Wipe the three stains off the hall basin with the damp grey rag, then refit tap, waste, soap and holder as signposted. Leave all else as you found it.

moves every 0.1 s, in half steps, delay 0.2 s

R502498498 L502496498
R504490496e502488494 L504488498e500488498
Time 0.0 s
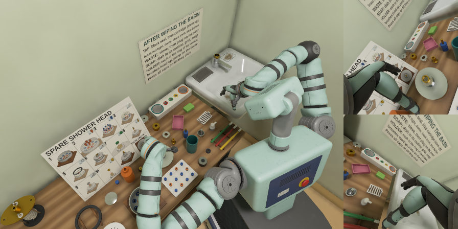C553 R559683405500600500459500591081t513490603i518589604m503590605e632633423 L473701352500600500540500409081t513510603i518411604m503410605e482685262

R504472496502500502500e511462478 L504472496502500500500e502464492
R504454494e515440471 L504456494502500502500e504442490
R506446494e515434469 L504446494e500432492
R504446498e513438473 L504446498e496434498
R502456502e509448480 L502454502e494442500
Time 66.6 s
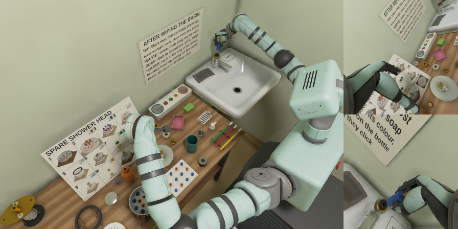C553 R564686517500600500431500573019t513521604i520553606m506552605e634667455 L468665351500600500540500408081t513510603i518411604m503410605e502649267

Rt502519494i498489496m499493497
Rt503528489i498485494m499489495
Rt503529489i498484494m499488495
Ri497483494
Rt504529489m499487494
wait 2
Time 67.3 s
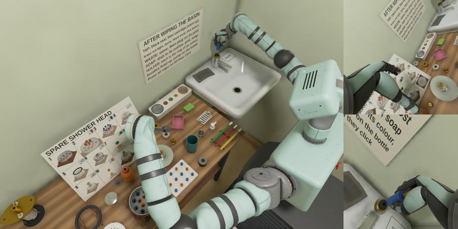C553 R564686517500600500431500573017t513523604i521553606m505552605e634667455 L468665351500600500540500408081t513510603i518411604m503410605e502649267

hold
hold
hold
R502514498500500502500
R502530498500500504500t502528488i498482493
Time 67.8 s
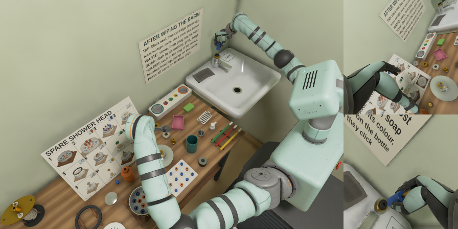C553 R564686517500600500431500573017t513523604i519553606m504551605e634667455 L468665351500600500540500408081t513510603i518411604m503410605e502649267

R504534498500500506500
R504532500
R504526500
R502520498500500502500
R502516496
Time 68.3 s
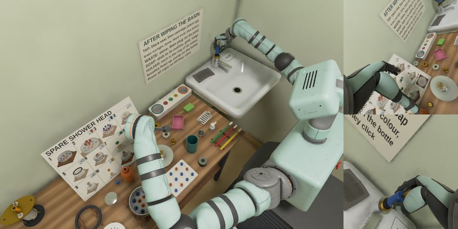C553 R564695517497600500431498573017t512523604i521553606m504551605e637673456 L468664351500600500540500408081t513510603i518411604m503410605e502649267

R502522498
R502528500
R500530500i496484494
R500528500
hold
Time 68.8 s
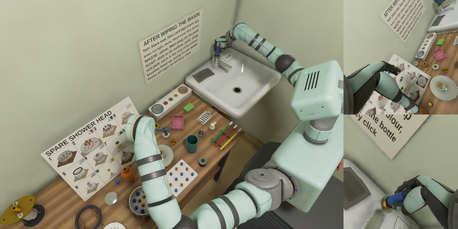C553 R564697517495600501431496573016t510524604i521552606m503552605e637674456 L468664350500600500540500408081t513510603i518411604m503410605e502649267

hold
hold
Rt509527489
hold
hold
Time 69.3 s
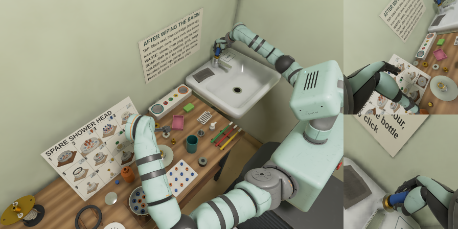C553 R564699517496600500431497573016t508524603i521553606m503551604e638675456 L468664351500600500540500408081t513510603i518411604m503410605e502649267

hold
hold
hold
hold
R500504498t505517495i498489497m501493497
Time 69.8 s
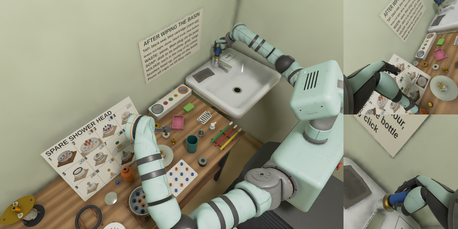C553 R564699517496600500431497573016t509524603i520553606m503551604e638675456 L468664351500600500540500408081t513510603i518411604m503410605e502649267

R502498498t501503500i500498500m500499500
R502498498t500499500i500501500m500501500
Rt500499500i500501500m500501500
R502496496t500499499i499502499m500502499
R502492496t500498500i499502500m500503500
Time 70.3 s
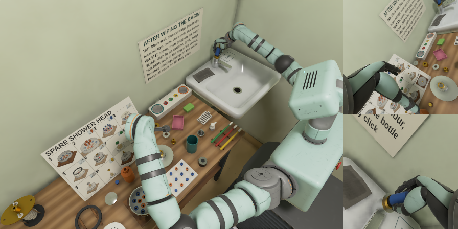C553 R564699517496600500431497573020t509522604i521555606m503552605e638675456 L467665351500600500540500408081t513510603i518411604m503410605e502649267

R502478498t501494500i499507499m500508500
R502464498t502495501m501507501
R502462498t503498501i500504500
R502468498i500501500m502502500
R502480498
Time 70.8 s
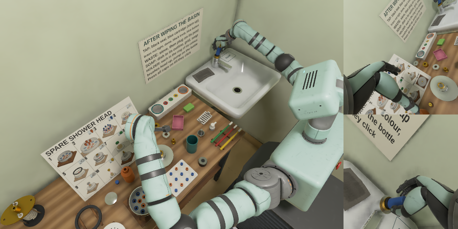C553 R564694517496600500431497573032t510517604i520561605m504560605e637673456 L468664351500600500540500408081t513510603i518411604m503410605e502649267

Ri500499500
hold
R502498498
hold
hold
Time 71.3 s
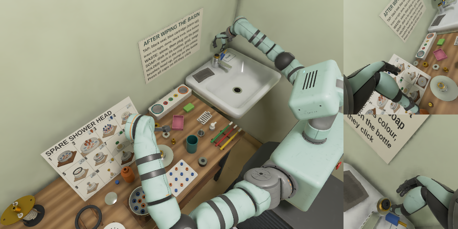C553 R564691517496600500431498573031t512517605i520561605m505561605e636671456 L468664351500600500540500408081t513510603i518411604m503410605e502649267

hold
Rt501505500i500495500m500496500
Rt501506500m500495500
Ri500494500
Rt500505500i500494500m500495500
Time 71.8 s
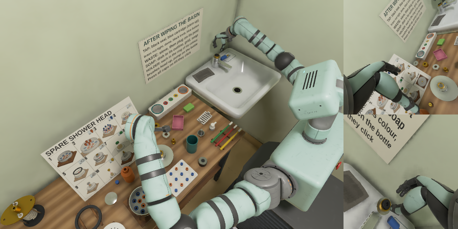C553 R564691517496600500431497573025t513521605i520558606m505558605e636671456 L468664351500600500540500408081t513510603i518411604m503410605e502649267

Rt500505500i500494500m500495500
Ri500494500m500495500
Rt500505500i500494500m500495500
Rt500505500m500495500
Rt500502500i500498500m500499500
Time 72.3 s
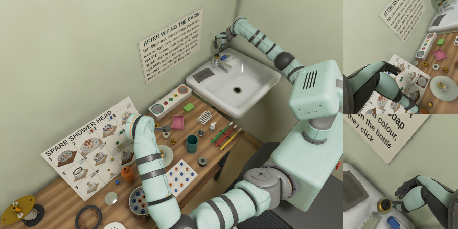C553 R564691517496600500431498573011t513527605i520549606m505551605e636671456 L468664351500600500540500408081t513510603i518411604m503410605e502649267

Rt500506498i499496499m500497499
Rt500501500i500499500m500499500
Rt500505499i500498499m500498499
Rt500507498i499497499m500497499
Rt500499500i500501500m500499500
R502500498t500497501m500500501
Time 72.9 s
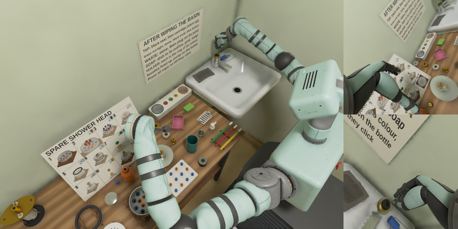C553 R564691517496600500431498573000t513535604i520544605m505547604e636671456 L468664351500600500540500408081t513510603i518411604m503410605e502649267

R504510498
R504518498
R502520498
R502520498
R502520498
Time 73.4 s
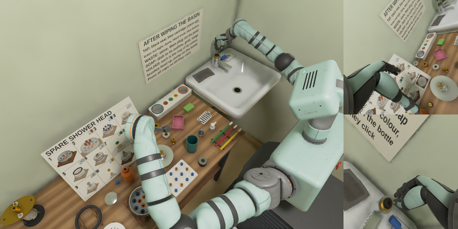C553 R564694517496600500431498573003t513532605i520546605m506547605e637673456 L468664351500600500540500408081t513510603i518411604m503410605e502649267

R502520498
R502520498
R504516498
R504508498
hold
